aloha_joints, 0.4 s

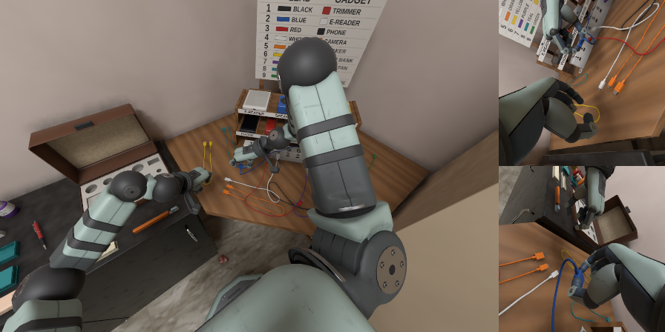R joints 131 11 -34 115 -64 1 -75, 471 -247 915, 20 8 -98, 56 81 18, 6, tips 14 25 91, 15 50 92, 6 38 52, -9 36 47. L joints 66 12 117 96 66 34 -98, 483 -100 901, 18 -4 -98, -42 90 -12, 11, tips 14 -22 91, 14 -56 92, 6 -36 62, -9 -34 55. Torso joints 710. Base. Head -35 52. Camera 117 -44 1437, 51 -35 -78, -57 -82 0
[1.156, 0.211, 2.050, 1.676, 1.151, 0.587, -1.715, 0.14, 0.014, -0.022, 0.091, 0.014, -0.056, 0.092, 0.006, -0.036, 0.062, -0.009, -0.034, 0.055, 2.289, 0.185, -0.586, 2.007, -1.122, 0.022, -1.309, 0.07, 0.014, 0.025, 0.091, 0.015, 0.050, 0.092, 0.006, 0.038, 0.052, -0.009, 0.036, 0.047, 0.710, 0.000, 0.000, 0.000, -0.605, 0.899]

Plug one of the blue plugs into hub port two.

[1.158, 0.211, 2.051, 1.676, 1.154, 0.586, -1.712, 0.15, 0.014, -0.022, 0.091, 0.014, -0.056, 0.092, 0.006, -0.037, 0.061, -0.009, -0.034, 0.055, 2.381, 0.262, -0.536, 2.031, -1.191, -0.198, -1.326, 0.00, 0.015, 0.034, 0.087, 0.016, 0.043, 0.088, 0.006, 0.038, 0.052, -0.009, 0.036, 0.047, 0.709, 0.000, 0.000, 0.000, -0.604, 0.899]
